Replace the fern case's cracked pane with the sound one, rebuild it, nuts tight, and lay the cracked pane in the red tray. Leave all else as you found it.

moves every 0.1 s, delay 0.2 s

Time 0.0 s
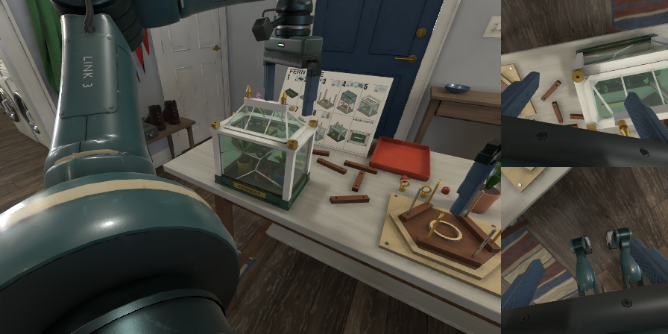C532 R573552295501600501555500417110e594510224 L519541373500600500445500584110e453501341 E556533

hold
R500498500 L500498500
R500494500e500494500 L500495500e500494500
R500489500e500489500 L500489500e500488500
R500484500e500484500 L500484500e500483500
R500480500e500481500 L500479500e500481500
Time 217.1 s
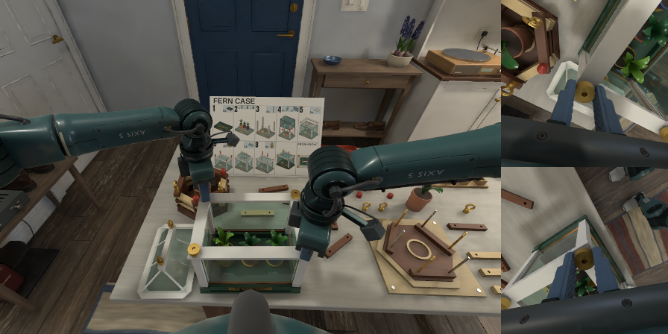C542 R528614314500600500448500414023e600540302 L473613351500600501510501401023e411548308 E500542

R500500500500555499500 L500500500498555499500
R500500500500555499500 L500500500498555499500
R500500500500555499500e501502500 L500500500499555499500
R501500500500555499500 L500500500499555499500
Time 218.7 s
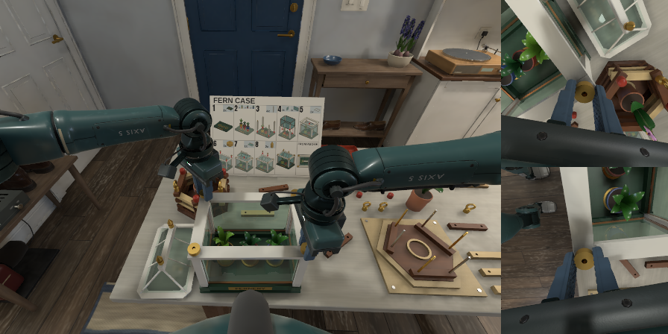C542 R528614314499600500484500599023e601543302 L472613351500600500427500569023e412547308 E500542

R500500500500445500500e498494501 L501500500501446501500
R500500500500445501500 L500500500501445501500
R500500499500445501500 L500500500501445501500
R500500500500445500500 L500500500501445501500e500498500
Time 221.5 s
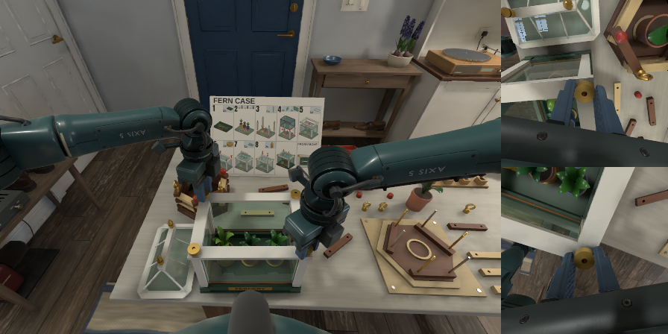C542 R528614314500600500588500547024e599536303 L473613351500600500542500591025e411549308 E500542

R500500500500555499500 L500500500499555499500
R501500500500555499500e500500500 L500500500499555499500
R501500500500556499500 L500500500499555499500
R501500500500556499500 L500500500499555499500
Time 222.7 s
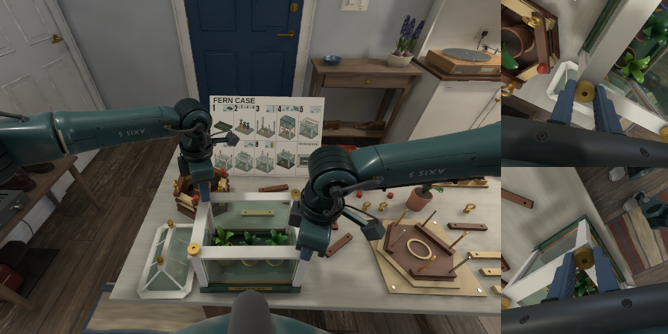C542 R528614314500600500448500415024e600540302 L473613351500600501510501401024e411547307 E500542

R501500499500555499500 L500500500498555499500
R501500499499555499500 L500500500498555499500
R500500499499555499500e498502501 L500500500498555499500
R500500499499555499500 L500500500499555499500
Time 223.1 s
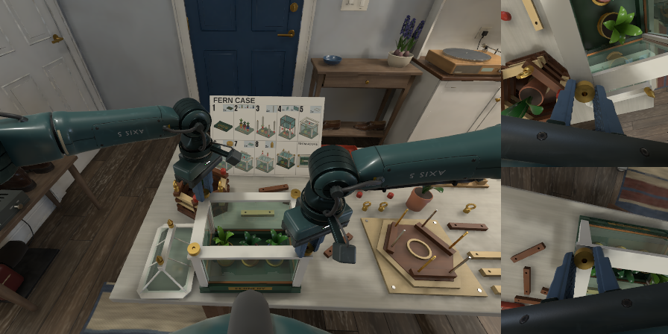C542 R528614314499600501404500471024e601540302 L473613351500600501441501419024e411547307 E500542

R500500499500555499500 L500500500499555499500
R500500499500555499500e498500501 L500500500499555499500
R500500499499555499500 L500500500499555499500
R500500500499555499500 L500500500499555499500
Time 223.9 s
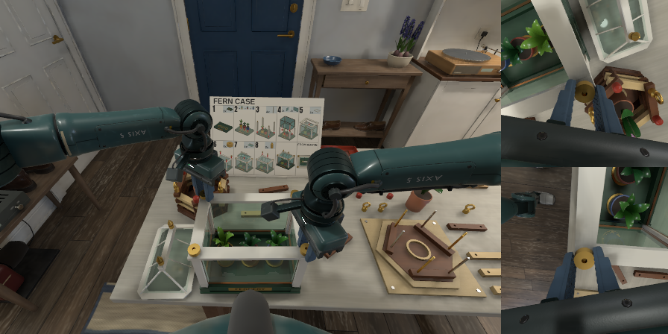C542 R528615314500600500478500598024e601544302 L472614351500600500423500564024e412548308 E500542

hold
R500500500500476500510e499496501 L500500500500476500510
R500500500500453500507 L500500500500453501507
R500500500499446501500 L500500500501446501500e501497501
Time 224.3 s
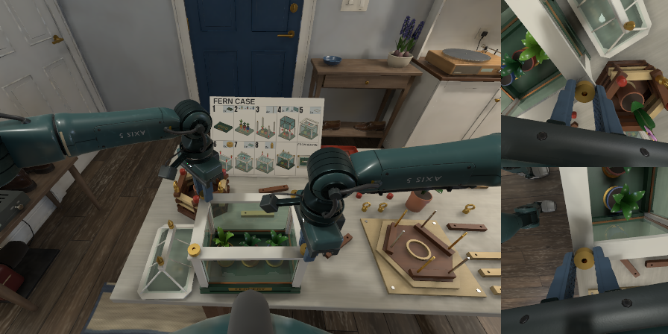C542 R528615314500600500484500599024e601544302 L472614351500600500427500569024e411548308 E500542

R500500500499445501500e500496500 L500500500501446501500
R500500500500445501500 L500500500501445501500
R500500500500445500500 L500500500501445501500
R500501500500445500500e499496501 L500500500501445501500
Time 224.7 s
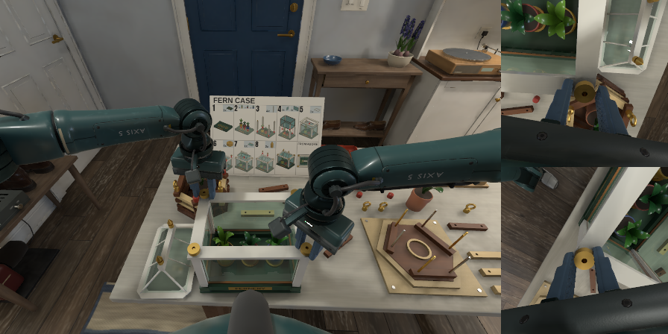C542 R528614314500600500417500556028e601542302 L472613351500600500400500494031e412547308 E500542

R500500500500445501500 L500500500501445501500
R500499500500445501500 L500500500501445501500
R500500500500445501500 L500500500501445501500
R500500500500445501500e500496500 L500500500501445501500
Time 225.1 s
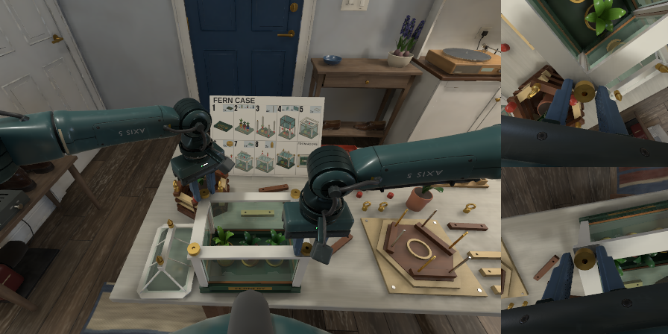C542 R528614314500600500401500486031e600540302 L472613351500600500430500429031e412547308 E500542

R500500500500445501500 L500500500501445501500
R500500500500445501500 L500500500501445501500
R500500500500445501500e500496500 L500500500501445501500
R500500500500445501500 L500500500501445501500
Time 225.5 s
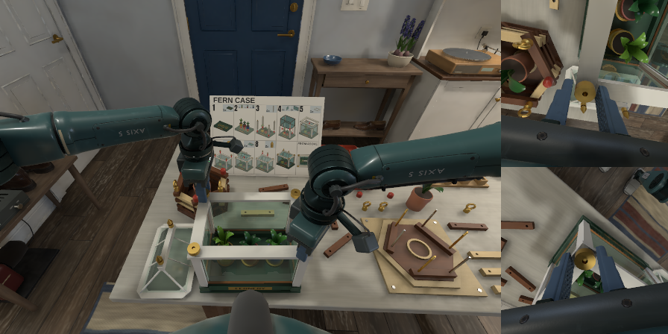C542 R528614314500600500453500412031e600539302 L472613351500600500516500401031e411548308 E500542

R500500500500445500500 L500500499501445501500e500498500
R500500500500445500500 L500500500501445501500
R500500500500445501500 L500500500501446501500
R500501500500446501500 L500501500501446501500
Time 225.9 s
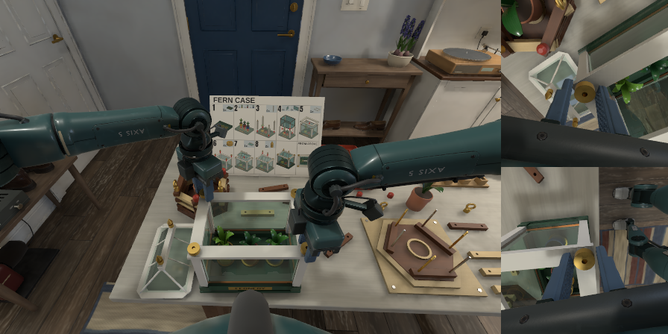C542 R528614314500600500523500403031e600538303 L472613351500600500578500437031e411548307 E500542

R500500500500446501500 L500500500501445502500
R500500500500445501500e499495500 L500500500501445502500
R501500500500445500500 L500500500501445501500e501499501
R500500500500445500500 L500500500501445501500
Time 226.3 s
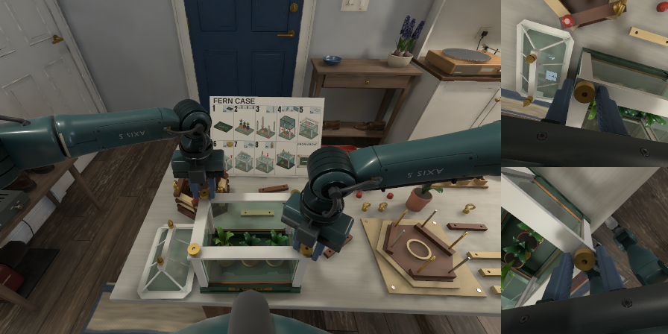C542 R528614314500600500592500461031e599538303 L472614351500600500597500525031e412549307 E500542

R500500500500445501500 L500499500501445501500
R500500500500445501500 L501500500501445501500
R500500500500445500500e499496501 L500500500501445501500
R500500500500445500500 L500500500501445501500
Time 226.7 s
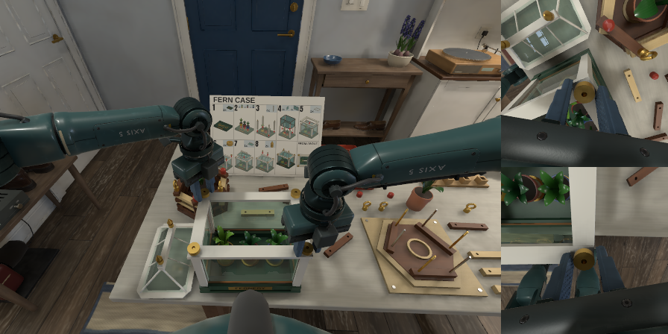C542 R528614314500600500595500532031e599536303 L472613351500600500556500583031e411548308 E500542

R500500500500453500492 L500500500501453501492
R500500500500491500500 L500500500500491500500
R500500500500532500492e499499500 L500500500499532499492
R500500500500552500492 L500500500499552499500
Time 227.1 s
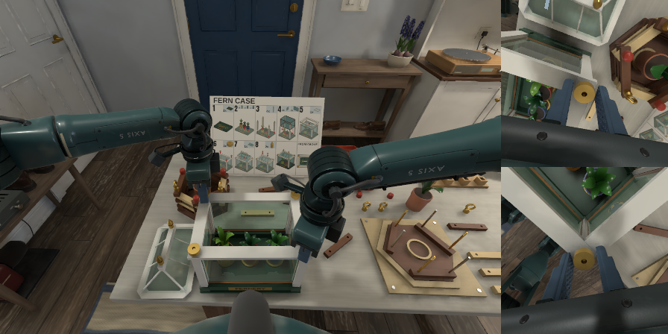C542 R529614314500600500544500590027e599536303 L473613351500600500480500598025e411549307 E500542

R500500500500555499500 L500500500499555499500
R500500500500555499492 L500500500499555499492
R500500500500555499500e501501500 L500500500498555499500
R500500501500555499500 L500500500498555499500
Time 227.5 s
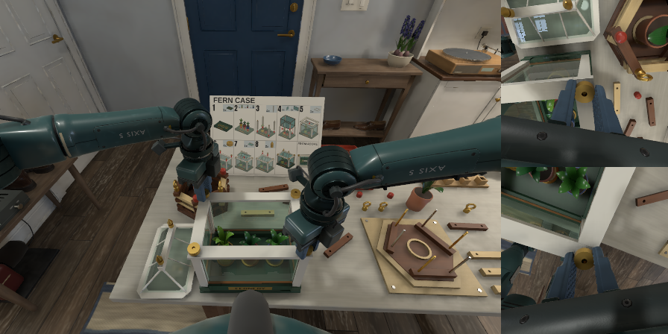C542 R528614314500600500593500537022e599537303 L472613351500600501551500586023e411549307 E500542

R501500501500555499500 L500500500498555499500
R501500501500555499500e500500500 L500500500499555499500e501496501
R501500500500555499500 L500500500499555499500
R501500500500555499500 L500500500499555499500
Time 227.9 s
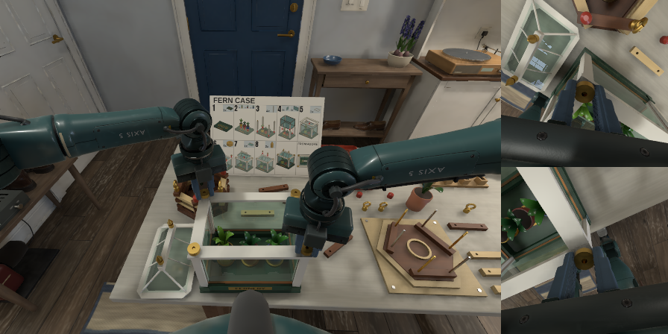C542 R528614314499600500594501466022e600538303 L473613351500600500595500530022e411549307 E500542

R501500500499556498500 L500500500498555499500
R501500500499556498500e499500501 L500500500498555499500
R501500500500555499500 L500500500499555499500
R501500500500555499500 L500500500499555498500
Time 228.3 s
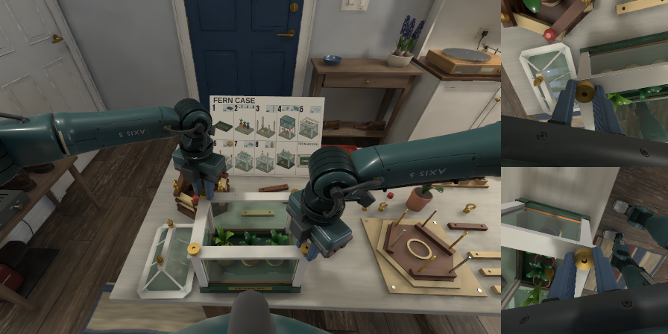C542 R528614314499600500527500404022e600539303 L473613351500600500580500441022e412548308 E500542

R501500500499555499500e500501500 L500500500498555498500
R501500500499555499500 L500500500498555499500
R501500500499555499500 L500500500498555499500
R501500499499555499500 L500500500498556499500e500495500
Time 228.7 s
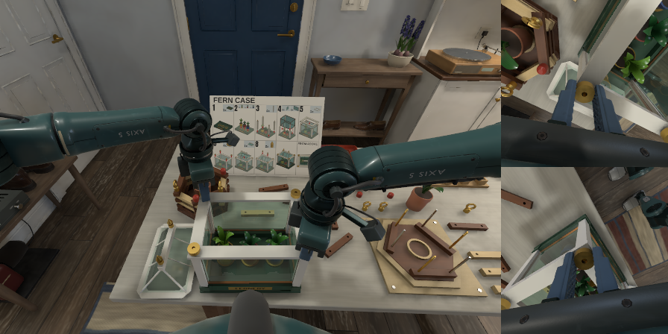C542 R528614314499600500457500410022e600539302 L473613351500600501520501402022e411548308 E500542

R501500499499555499500 L500500500498556499500
R501500499499555499500e500500500 L500500500498556499500
R500500499499555499500 L500500500498556499500
R500500499499555498500 L501500500499557499500
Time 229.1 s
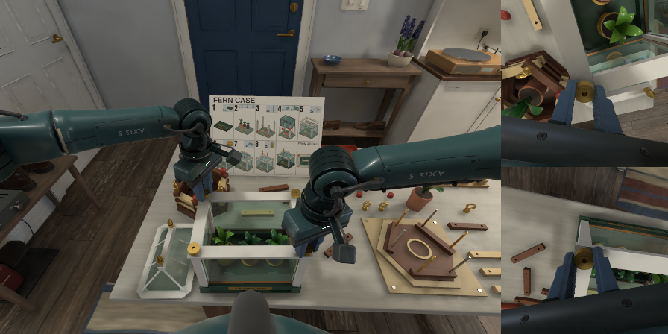C542 R528614314499600500404499472022e601541302 L472613351500600500442500418023e411547308 E500542

R500500499499551499500 L500500499499553499500
R500500499500532499500 L500500500499533499500
L500500500500513500500
hold
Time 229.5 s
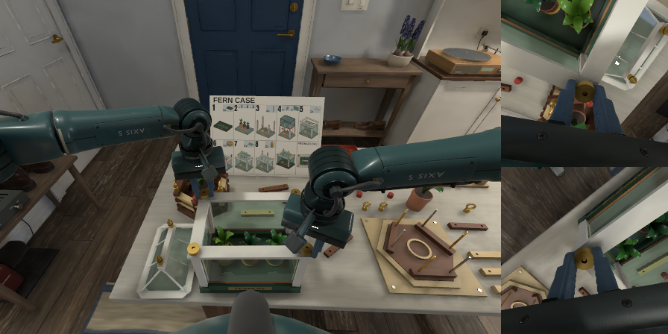C542 R528614314499600500413499550022e601542302 L472613351500600500401500486023e411547308 E500542

hold
R500500500499516499500e499499501
R500500500499529499500
R500500500500521499500
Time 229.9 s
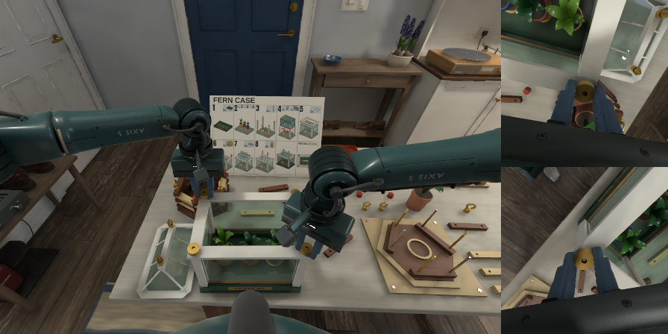C542 R528614314500600500420499560022e601542302 L472613351501600500400501496023e411547307 E500542

hold
hold
hold
R500500500500516500500
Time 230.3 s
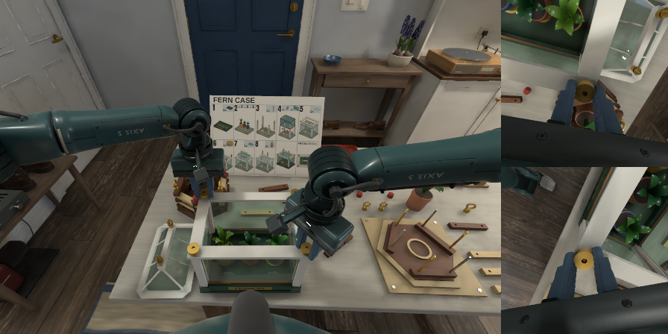C542 R528614314500600500437500578022e601542302 L472613351501600500400501496023e411547307 E500542

R500500500500529500500e500500500
R500500500500522500500
hold
hold
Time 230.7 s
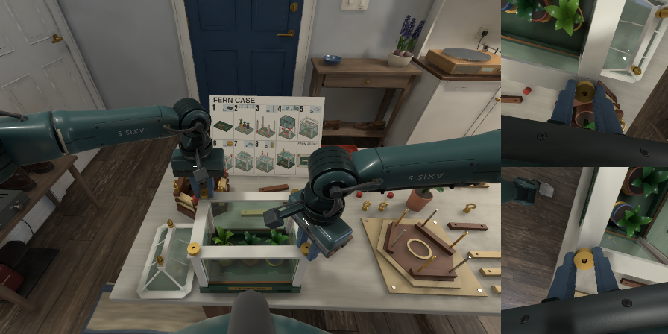C542 R528614314500600500459500591022e601543302 L472614351501600500400501496023e411547307 E500542

hold
R500500500500501500511 L500500500500501500510
hold
hold
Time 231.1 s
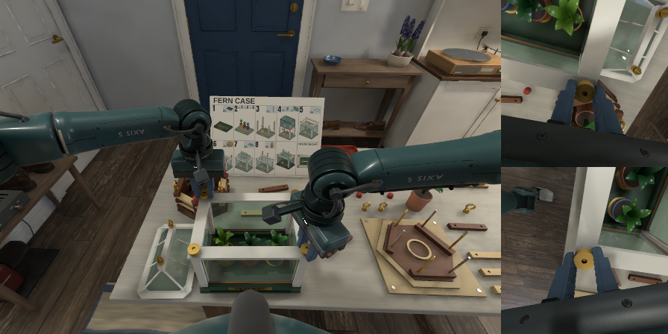C542 R528614314500600500461499592023e601543302 L473614351501600500400501497027e411547308 E500542

hold
R500497500500500500507 L500495500500499501511
R500491500 L500486500500498501500
R502487500 L499481499500487500500
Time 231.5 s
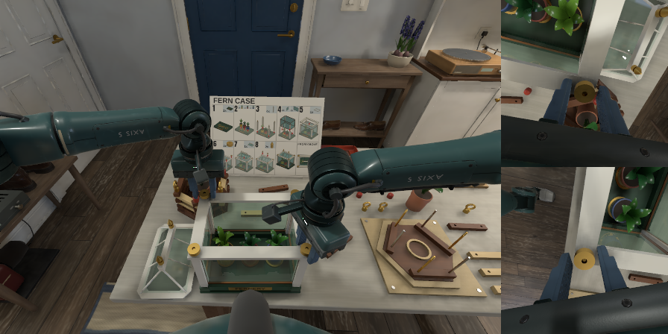C542 R528614314500600500462500592038e601543302 L472614351500600500400500497037e411547308 E500542

R504486501 L496483498500467500500
R508485502 L492490495500454501500
R514484504 L488498492501450501500
R519485504 L485504490501449501500
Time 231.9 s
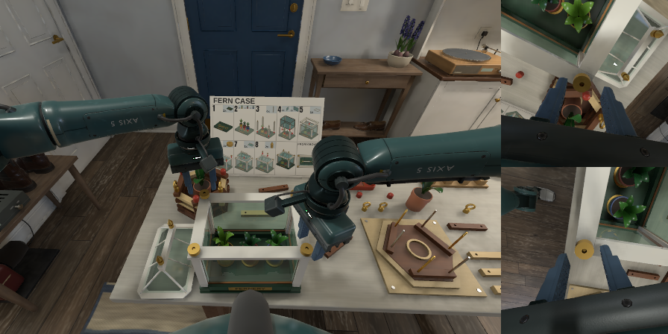C542 R530609314500600501462499592040e602541301 L471607350500600500407500464044e410544307 E500542

R523488505 L482508488501449501500
R526491507 L481510487501450501500e481500489
R527492507 L481511487500450501500
R528493507 L482510488500450501500
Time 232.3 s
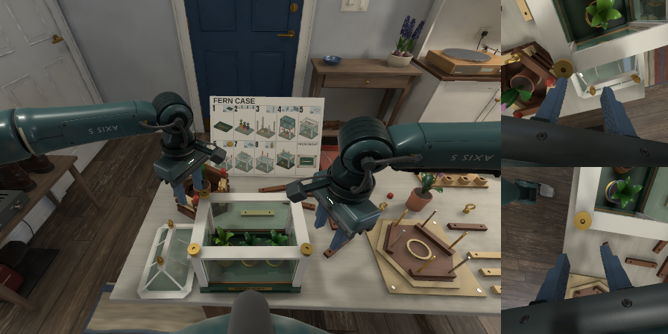C542 R539603316500600501462499592040e609538295 L464609345500600500458500409044e403545304 E500542

R529493507 L481510488501449501500
R529494507e516496480 L481510487501449501500
R528494507 L481511487500450501500
R528493507 L482511488500450501500
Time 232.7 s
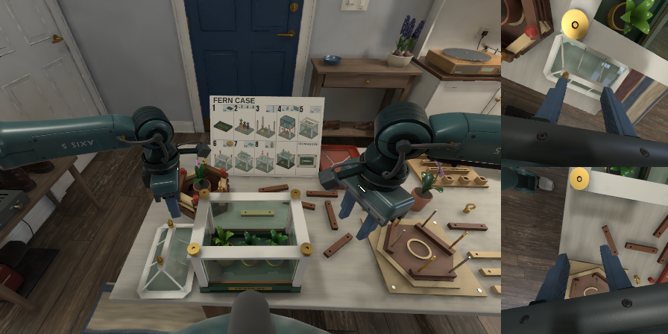C542 R553599320499600500462499592040e619537284 L455613339500600501541500409044e394546297 E500542

R528493507 L483512489501450501500
R526494507 L487513490501450502500
R522495506 L491516493500451502500e494504494
R518496505 L494516496500461501500
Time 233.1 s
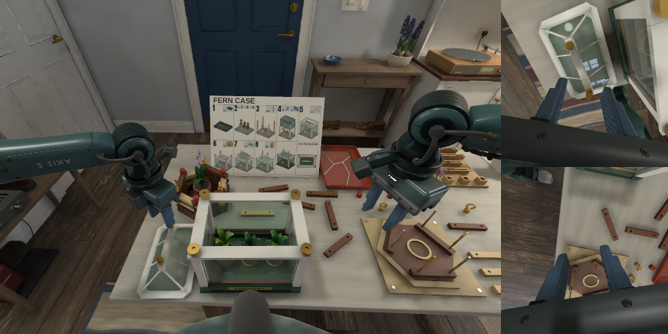C542 R563596323499600500462499592040e623537278 L448618335500600501589500454044e389548292 E500542

R516497504 L497512499501478500500
R511498502 L500507500500491500500
R505499501
hold
